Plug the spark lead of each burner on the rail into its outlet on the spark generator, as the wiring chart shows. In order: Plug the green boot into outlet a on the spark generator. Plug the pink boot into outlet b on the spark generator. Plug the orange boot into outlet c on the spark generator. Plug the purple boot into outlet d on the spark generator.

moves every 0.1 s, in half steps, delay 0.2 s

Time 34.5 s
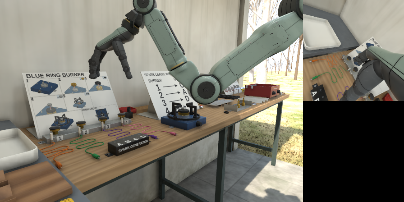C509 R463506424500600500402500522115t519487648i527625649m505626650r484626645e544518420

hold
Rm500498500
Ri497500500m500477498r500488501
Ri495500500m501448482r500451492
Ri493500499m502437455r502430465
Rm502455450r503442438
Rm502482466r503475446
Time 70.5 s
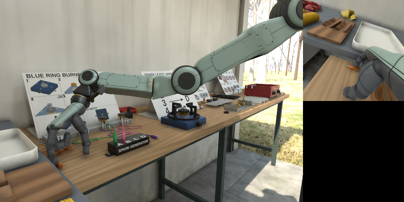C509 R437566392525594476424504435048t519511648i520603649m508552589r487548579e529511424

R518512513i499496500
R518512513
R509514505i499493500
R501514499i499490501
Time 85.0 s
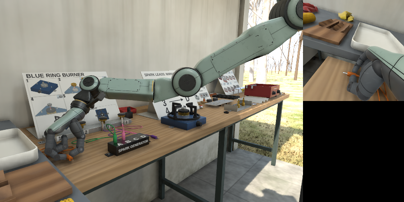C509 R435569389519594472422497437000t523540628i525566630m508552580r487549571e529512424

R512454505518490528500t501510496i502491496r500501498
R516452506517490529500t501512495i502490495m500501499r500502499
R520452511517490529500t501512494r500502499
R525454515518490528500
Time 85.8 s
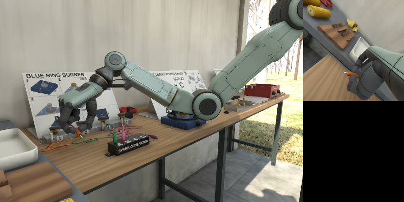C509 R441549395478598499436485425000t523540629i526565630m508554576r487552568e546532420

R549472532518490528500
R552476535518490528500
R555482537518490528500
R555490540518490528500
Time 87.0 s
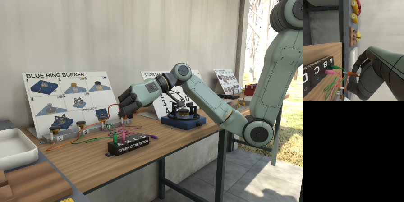C509 R474541419421557522466488407000t523540629i526565630m508554576r487552568e594557423

R516550521514494524500i500492496
R508542512509498514500t501508496i500494497
R502528507506500505500t500506496i500496498
R500514503
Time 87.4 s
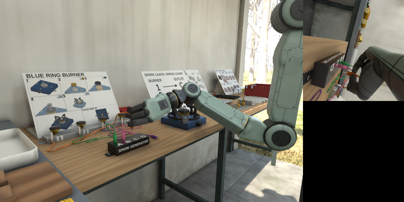C509 R479551423410538522473493404000t523540629i525565631m508554576r487552568e612559420

Rt501506497
hold
hold
R497504497497498500500
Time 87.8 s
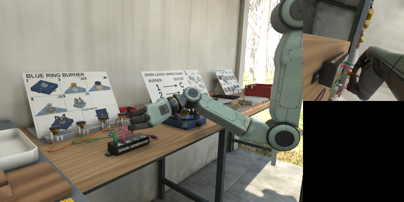C509 R479554424410537523474494404000t523540628i525566631m508554576r487552568e615559419

R497510497494498500500
R499510499
R500506497
R501506499
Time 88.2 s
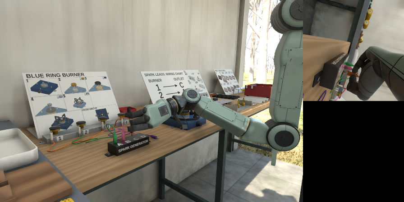C509 R479555424410537521474492404000t523540628i525566631m508554576r487552568e614559419

R500508500
R500506500
hold
hold
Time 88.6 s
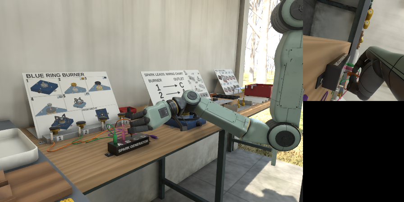C509 R479556423409537521474492404000t523540628i525566631m508554576r487552568e615559419

hold
R499506501
R500510503
R500514503t501507496i501494497
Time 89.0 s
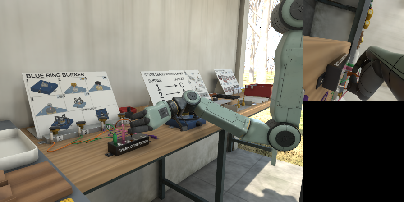C509 R479557423409537521474492404000t523540628i525566631m508554576r487552568e615559419

R500516503t501509496i501493496
R499516501t501510496i502491496
R499516501t502511495i502490495
R500518503t502511495i502489495
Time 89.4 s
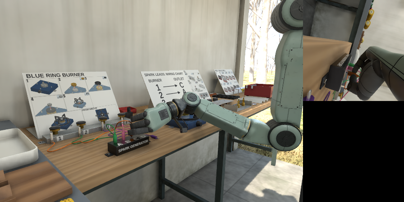C509 R479558424409537521474492404000t522541628i525566630m508554576r487552568e616559419

R499520501t503512494i502488494
R499522501
R499522501
hold
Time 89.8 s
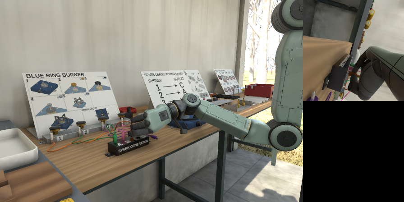C509 R479559424409537521474491404000t521542628i525566631m508554576r487552568e616559419

hold
hold
R500506500
R500500500
R500496500
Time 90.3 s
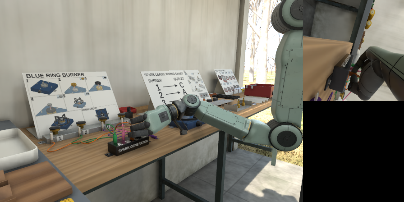C509 R479560424409537521474491404000t521542628i525566631m508554576r487552568e616559419

R500496500
hold
Rt502508496i501492496
R500498500t502505498i501495498
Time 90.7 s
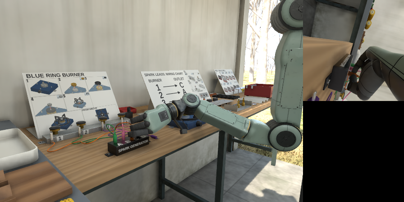C509 R479560424410537521474492404000t522541628i525566631m508554576r487552568e616559419

hold
Rt501504498i501496498
R500500500t500502499i500499499
R500502500t499500500i500500499
R500504500t500499500
Ri500501500
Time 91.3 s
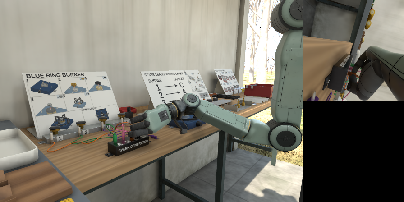C509 R479559424410537521474492404000t523540629i525566631m508554576r487552568e616559419

R500498500500500497500t501499500
R503494500498500493500t501497500i500503500
R504484498497500486500t500493500i499509499m500499504r500498503
R510478498495500482500t499491500i498512499m500498508r500497507
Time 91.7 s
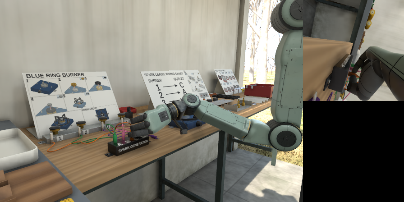C509 R479560424410538521474492404002t523539629i525568631m508554576r487552568e616559419

R513474498488506478500t499490501i498512500m500498509r500497508
R515476498482512472500t499490500i498510500m500500508r500499507
R520480502479514470500t499490505i499510500m499501505r500500505
R522482509478514471500t497490510i498510505m499501503r500500503
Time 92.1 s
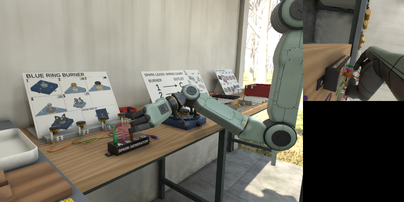C509 R481556423416550520471490405017t522530629i523580630m508551583r487549574e612559420

R525484515478514471500t497490514i497509510
R526486519478514471500t498495508i498505508m500500501r500500501
R529490524479514473500t499500501i499503504
R531494528479514473500
